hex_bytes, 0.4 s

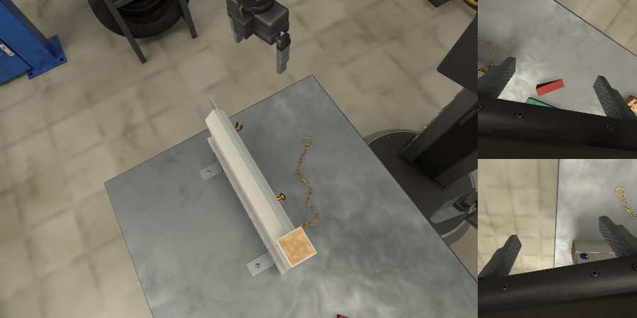R -13 507 440, 0 100 0, 70 0 -72, 110. L 277 463 46, 0 100 0, 70 0 -72, 110. Camera 691, -10 92 37, 99 11 0

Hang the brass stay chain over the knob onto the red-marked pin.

7F48B38838007FF71C33C800800800800800800000
